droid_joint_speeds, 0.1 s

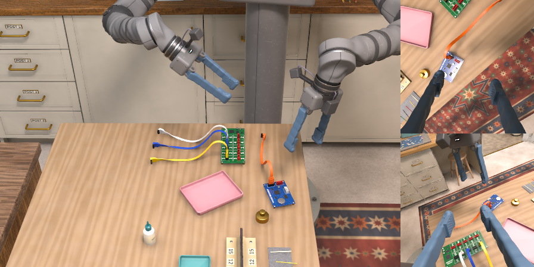R joints 51 35 -42 97 -110 81 -62, 575 -39 235, 12 82 -56, 99 -15 -1, 49. L joints 71 34 -67 80 111 -104 119, 638 172 140, 9 -22 -97, -69 69 -22, 84. Camera 1806 174 1091, -76 -18 -63, -21 98 -3

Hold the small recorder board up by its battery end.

[0.06, -0.29, -0.11, -0.79, 0.31, 0.06, -0.85, 0.65, 0.13, -0.66, -0.14, -0.90, -0.46, -0.06, -0.73, 0.35]
